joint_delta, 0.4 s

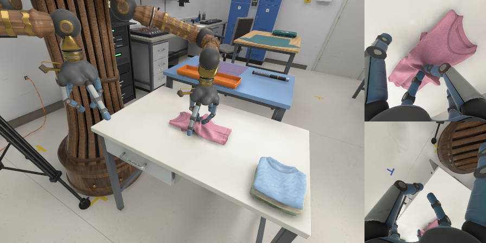R joints 25 89 -93 124 87 -87 -20, 486 22 849, 0 0 -100, -48 88 0, 21, tips 0 -20 178, 146 0 157, 0 21 179, -146 0 157. L joints 81 73 -94 111 73 -92 69, 570 487 750, 0 0 -100, -78 -63 -1, 2, tips 0 9 178, 115 0 177, 0 -12 179, -116 0 177. Torso joints 183. Base. Camera 1195 116 1231, -75 33 -57, 36 93 6

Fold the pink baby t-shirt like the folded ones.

R500500500500500500500501i500500500m500500500r499500499 L498509518506516485504498t500477484i500500500m499536472r499500500 B500500500
